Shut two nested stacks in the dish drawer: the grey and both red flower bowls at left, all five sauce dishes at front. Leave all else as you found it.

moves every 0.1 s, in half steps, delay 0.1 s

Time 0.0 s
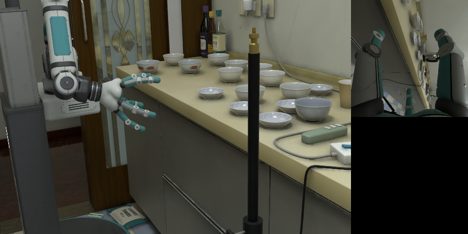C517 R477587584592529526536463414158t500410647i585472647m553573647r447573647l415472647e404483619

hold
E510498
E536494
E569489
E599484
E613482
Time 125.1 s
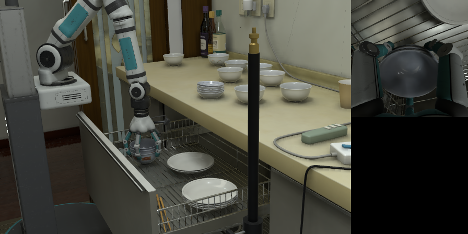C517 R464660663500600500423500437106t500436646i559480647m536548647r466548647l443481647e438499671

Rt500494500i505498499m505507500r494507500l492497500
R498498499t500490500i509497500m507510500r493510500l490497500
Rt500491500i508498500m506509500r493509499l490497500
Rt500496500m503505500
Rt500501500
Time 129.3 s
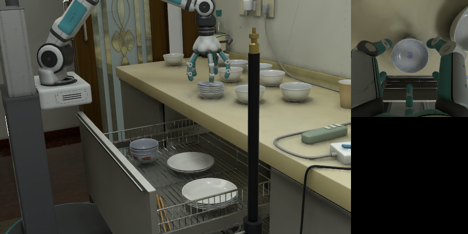C517 R531585661500600500452500412124t500430646i566478647m541557647r459556646l433479647e434495678

hold
hold
hold
R498514499
R498532499
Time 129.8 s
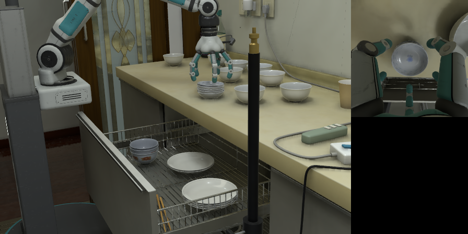C517 R532585661500600500453500412124t500430646i566478647m541557647r459556646l433479647e435496678

R498544499
R498546499
R497542501
R497536501
R498528499
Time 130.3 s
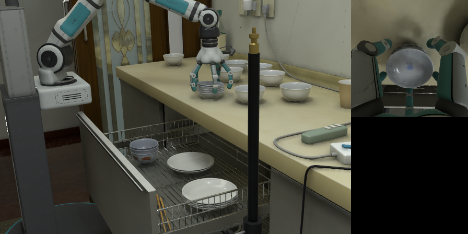C517 R532596661500600500453500412124t500430646i566478647m541557647r459556646l433479647e438498678

R498522499
R498512499
hold
hold
Rt500503500i498501500m500499500r501498500l501500500
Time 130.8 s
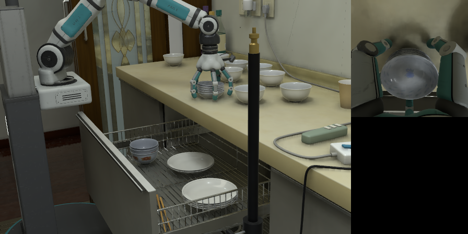C517 R532602661500600500453500412124t500430646i566478647m541557647r459556646l433479647e440500677

Rt500506500i495502500m498496500r503496500l504501500
Rt500509500i492503500m495493500r505493500l508502500
Rt500510500i490503500m494492500r507491500l510503500
Ri489503500m493491500r507491500l511503500
Rt500505500i489504500m493491500r507491500l511504500
Rt500504500i495502500m494491500r503496500l510503500
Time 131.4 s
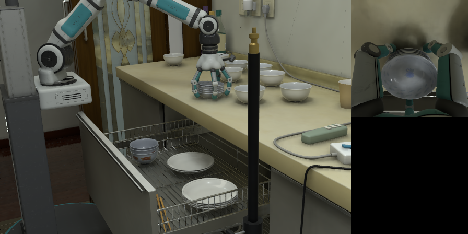C517 R532602661500600500453500412099t500442646i554482646m534547647r467546646l445482647e439500677

Rt500504500i495502500m497496500r503496500l505502500
Rt500501500i498500500m499499500r501498500l501500500
Rt500505500i491503499m495493499r505492499l508503499
Rt500511499i484505497m490487497r510486497l516505497
Rt500514498i480507496m488483496r512483496l521507496
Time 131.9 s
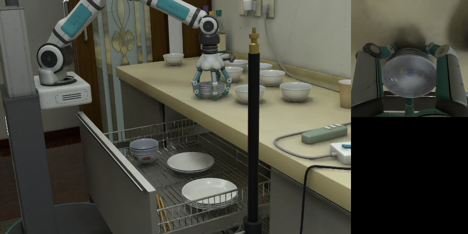C517 R532602661500600500453500412092t500444647i550484647m531542647r469543647l449484647e439500677

Ri481506496
Rm489485496
Rl519505496
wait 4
R497494501
hold
hold
R498494499
hold
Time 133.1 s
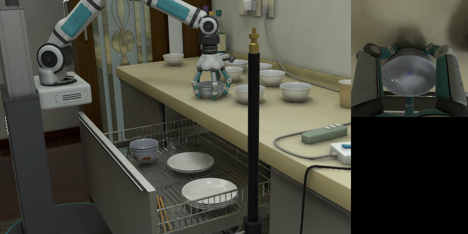C517 R532602661500600500453500412089t500446646i549484646m530541647r470542646l450484647e439500677

R496490499
R494474498
R488456493500502500500
R463452478500506500500
R437466462500510500500
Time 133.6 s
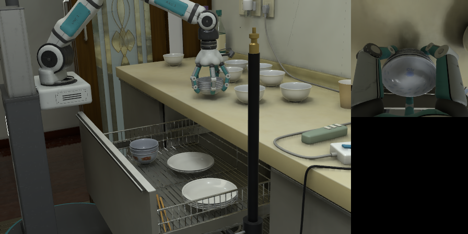C517 R531596660500600500452500412089t500446646i549484646m530541647r470542646l450484647e437498677

R421478449500514500500
R413488442500518500500
R408496438500520500500
R408506438499520502500
R411518440499520502500
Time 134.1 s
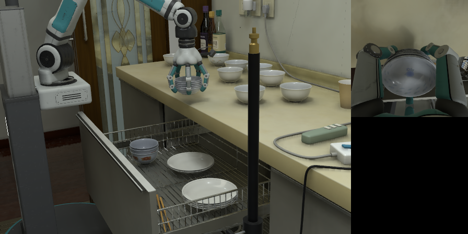C517 R509593645501600500439501421089t500446646i549484646m530541647r470542646l450484647e422488675

R415530441499522502500
R419540442500522500500
R423548444500522500500
R426558447499522502500
R430564448499522502500m488485496r511483496
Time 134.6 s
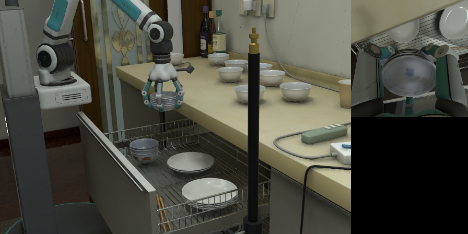C517 R487604629500600501424501435089t500446646i549484646m530541647r470542646l450484647e413484670

R433568450500522500500
R437572451498520499500
R442576455498518499500
R445578458499518502500
R453582466499516502500
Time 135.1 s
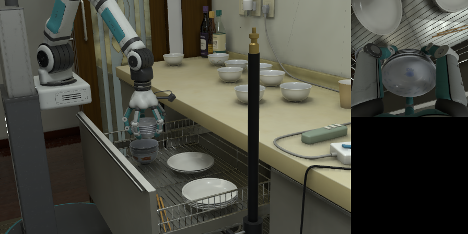C517 R470625616500600501413501450089t500446646i549484646m530542647r469542646l450484647e415488661

R465584474498512499500
R476584485498508499500
R485584490
R493584495
R498580499
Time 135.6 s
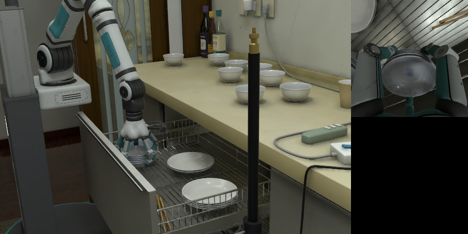C517 R463649610500600500409500458089t500446646i549484646m530542647r469542646l450484647e423498648

R499566502
R499552502
R499536502
R499524502
R499512502
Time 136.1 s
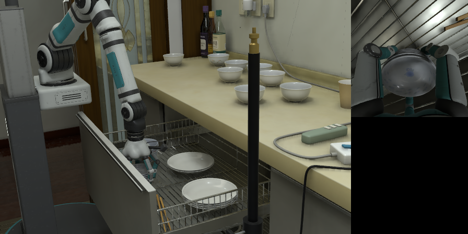C517 R463665610500600500409500458089t500446646i549484646m530542647r469542646l450484647e431510640

R497504501500502500500
hold
R500496500
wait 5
R499496502
Ri482505496m489484496
hold
hold
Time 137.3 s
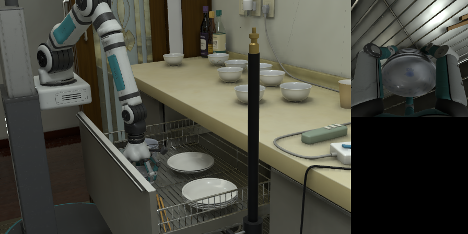C517 R463667611500600500409500458089t500445646i549484646m530541647r469542646l450484647e432512639

R499498502t500506499i491502498m494492498r506491498l510502498
Rt500501500i500501500m499500500r500500501l501500500
Rt500499500i501500500m500501500r500501500l499500500
hold
R497498501t500499500i500499500m501500500r500500499
Rt500499500i501499500m501500500r499500500l499500500
Rt500495500i505498500m503504500r497504500l495498500
Rt500491500i511497500m506509500r494508500l491497500
Rt500489500i512496500m507510500r493509500l490496500
Rt500494500i508497500
Rt500499500i503499500r498503500l497499500
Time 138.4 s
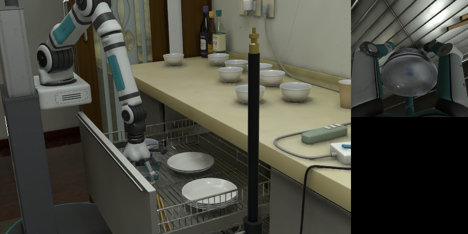C517 R463667611500600500409500458111t500435646i560481647m536550647r463550647l440481647e432512639

hold
hold
hold
R500476500
R500452500
R497430501
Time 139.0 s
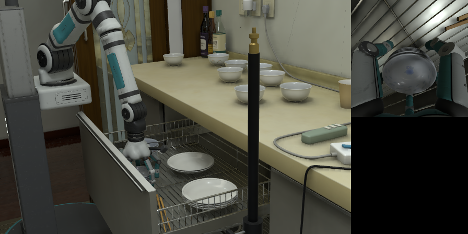C517 R463664610500600500409500458116t500434646i563480647m539554647r461553647l437480647e432510640

R497416501t500499500i501500500m501501500r499501500l499499500
R503406499499500497500t500496500i504499500m503504500r497504500l496498500
R505404498496500494500t500493500i507498500m505506500r495506500l493498500
R508398496494504493500
R508394495493506491500r498503500
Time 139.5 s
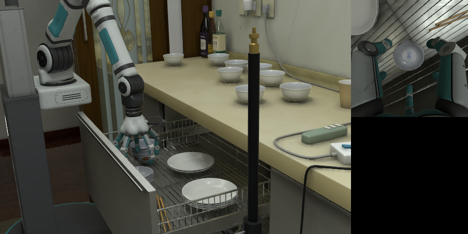C517 R464641610503600498409502459127t500429647i567478647m542558647r458557647l432478647e421496650

R506392489491508490500
R494396483489510490500
R470406472488516487500
R446424461490524488500
R426448451490528488500
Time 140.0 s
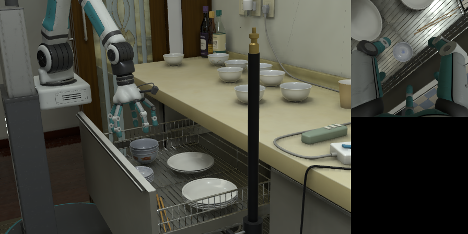C517 R461614605513598487405508469131t500427647i569478647m543559647r457559647l430478647e404483664

R413470447491530490500
R407484446490532492500
R406490448491534495500
R406490448491532495500
R407492446489532494500
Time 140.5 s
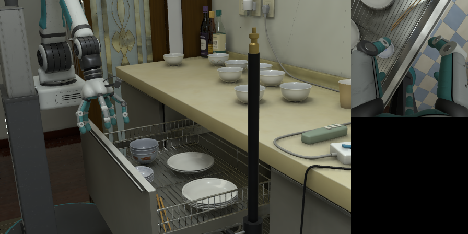C517 R437607590516596475401515497131t500427647i569478647m543559647r457559647l430478647e391478671

R409506451486532493500
R418522457484532492500
R438550473480526490500
R460570487476520489500
R479570499480514490500
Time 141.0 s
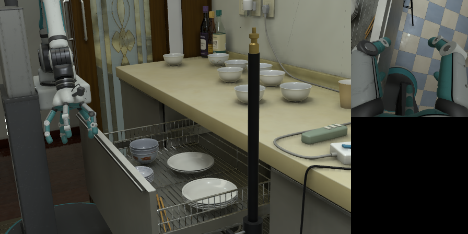C517 R417613579515589457405526520131t500427647i570478647m543559647r457559647l430478647e387479668

R492558505486508493500
R495536507491502497500
R499514504
hold
hold
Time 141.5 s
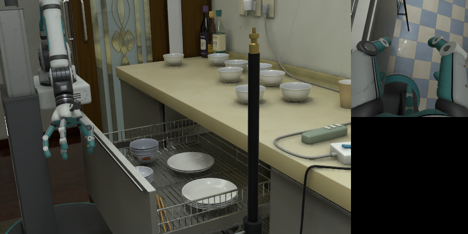C517 R415624579517584448408532522131t500427647i570478647m543559647r457559647l430478647e390482658

hold
hold
hold
R502500501
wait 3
R512502507500498500500
R526504512498494499500
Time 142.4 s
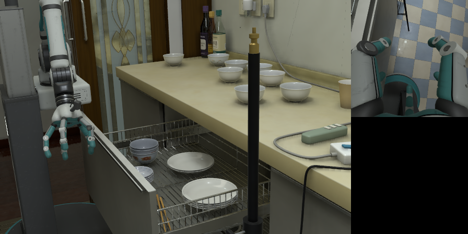C517 R415624579516584448408532522131t500427647i570478647m543559647r457559647l430478647e390482658

R532510516498490499500
R534520517498490499500
R540532519497490497500l498498499
R545542523494488498500l496496498
R547540524494488498500l495496498
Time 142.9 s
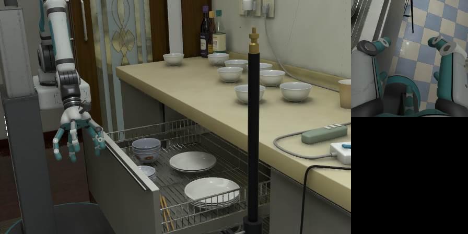C517 R423628583522583449407533514131t500427647i570478647m543559647r457559647l433480648e394484655

R547534522494488498500l497498499
R552532528494486500500t500497500l499500500
R556518527492484499500
R557510530492482499500t500496500l501500501
R557506530490482498500
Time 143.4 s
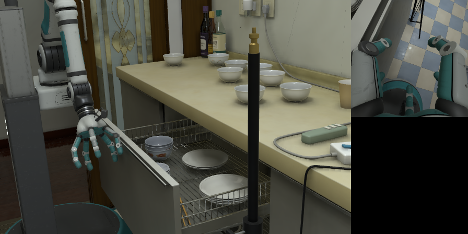C517 R437636589531579447407537501130t500429647i570478647m543559647r457559647l429477646e403489648

R557504530489482496500t500495499l501500500
R557504530489484494500
R557506530488484493500
R558506528485482490500
R557506530483482487500t500495499
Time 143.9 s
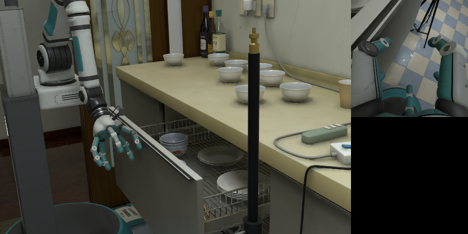C517 R452637596542573446410541485130t500428647i570478647m543559647r457559647l430477647e412492647

R557506530481484487500
R559506530483484487500
R560504529485484488500t500495498
R560502529488484491500
R560500529493484495500
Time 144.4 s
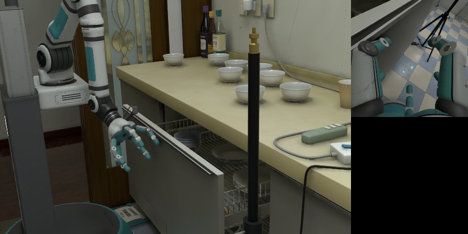C517 R467639602558559443419548467131t500427647i570478647m543559647r457559647l430477647e424501645

R558498528497486497500t500494499
R558496528498486499500t500494499
R554496526500486500500
R552496526500488500500
R551496523498490499500
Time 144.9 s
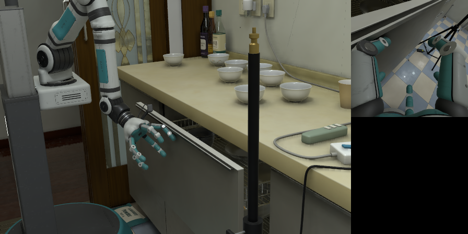C517 R482639609566556450425549456131t500426646i570478647m543559647r457559647l430477647e431503649

R551496523498488499500
R544496520500490500500
R536498518500492500500t500493499
R531498516500494500500
R529498515500492500500t500493499
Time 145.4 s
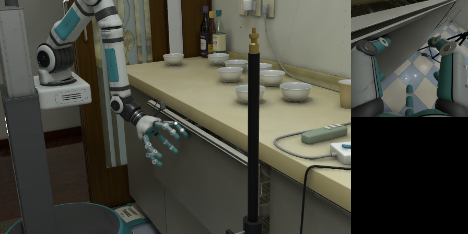C517 R494639615570556455428549450131t500427646i570478647m543559647r457559647l430477647e435504653

R531498516
R531498516499494502500
R531498516499492502500
R527498512
R516498508500496500500t500492500
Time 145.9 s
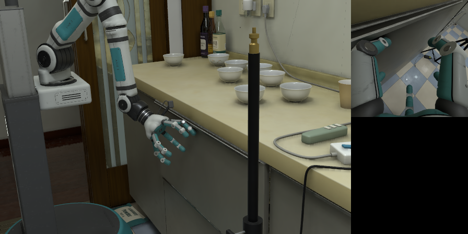C517 R501639618572556459431549447131t500427646i570478647m543559647r457559647l430477647e437505655

Rt500499501
R500496500t500502501
hold
R500498500t500503500
hold
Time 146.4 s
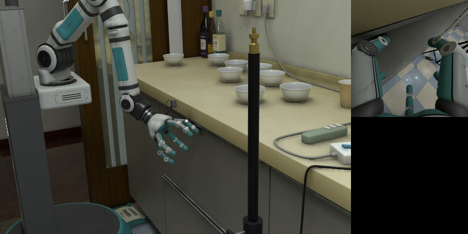C517 R503639619572556460432549445133t500424647i570478647m543559647r457559647l430477647e437505656

hold
R496498499t500501500
hold
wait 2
R481494493500504500500t500496500i504498500m502503500r498504500l496499500
R461490484500506500500t500493500i507497500m504506500r495506500l493498500
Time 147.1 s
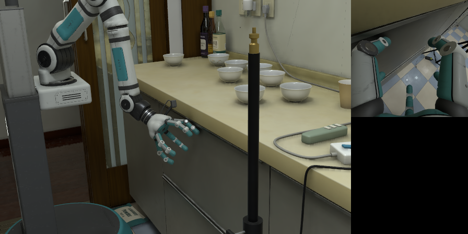C517 R503639619572556460432549446131t500426647i570478647m543559647r457559647l430477647e437505656

R445484475501510503500t500490500i510497500m506508500r494508500l490497500
R438480473502512505500i511497500m506509500r493509500l489497500
R432474471505514508500t500494501i509497500m506508500r494508500l491497500
R432472471507514509500t500496501
R447476476505512508500t500495500i502499500m501502500
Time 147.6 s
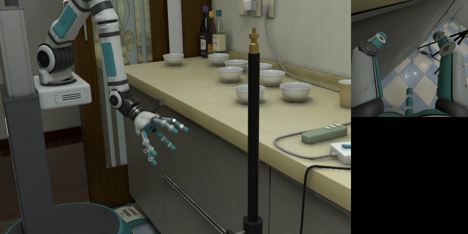C517 R489635613566560455425547453158t500415647i584473647m552571647r448571647l416473647e428498654

R463484484504508506500t500497499
R481492493
R494496498499502502500
hold
hold
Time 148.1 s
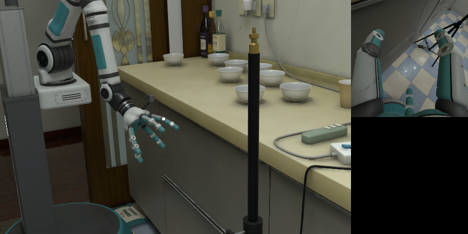C517 R480631609560564453420545460158t500410647i586472647m553573647r447573647l414472647e421493655

hold
hold
hold
hold
hold
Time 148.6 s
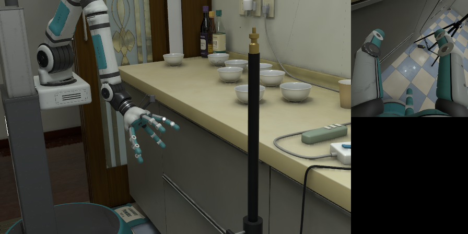C517 R480631609560564452420545460158t500410646i586472647m553573647r447573647l415472647e421493655

hold
hold
hold
hold
hold
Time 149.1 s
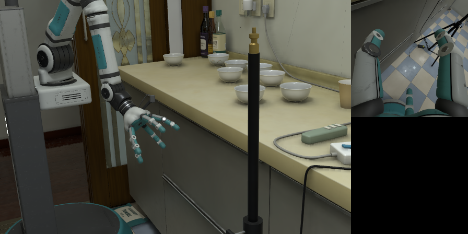C517 R480631609560564452420545460158t500410646i586472647m553573647r447573647l415472647e421493655

done
